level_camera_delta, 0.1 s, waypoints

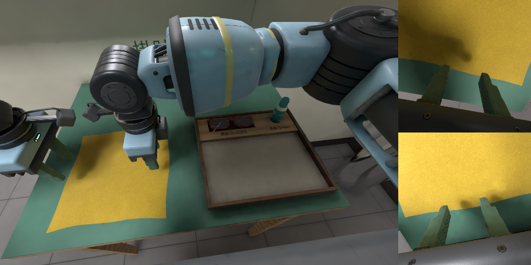R -107 351 201, -1 100 0, -12 0 99, 45. L -311 351 173, 0 100 1, 12 1 -99, 45. Base. Head -7 53. Camera 410, 0 80 61, 100 0 0

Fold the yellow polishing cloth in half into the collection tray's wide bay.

R500513499 L499513501500499500500 B501500500 E500500
